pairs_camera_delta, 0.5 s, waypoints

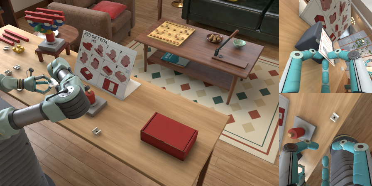R -310 51 1267, 10 64 76, -59 65 -47, 39, tips 0 -28 133, 24 13 133, -24 14 132. L -523 -54 1556, 96 -1 28, 17 -76 -63, 14, tips 0 14 132, 13 -8 132, -13 -7 133. Base. Camera 1806, 0 -74 -67

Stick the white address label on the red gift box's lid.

R: position x=+0 y=+0 z=+0 grip=+1 thumb thumb_x=+0 thumb_y=+0 thumb_z=+0 index index_x=+0 index_y=+0 index_z=+0 middle middle_x=+0 middle_y=+0 middle_z=+0 | L: position x=+0 y=+0 z=+0 grip=-11 thumb thumb_x=+0 thumb_y=+0 thumb_z=+0 index index_x=-7 index_y=+4 index_z=+0 middle middle_x=+8 middle_y=+4 middle_z=+0 | base forward=+0 left=+0 turn_left=+0.0
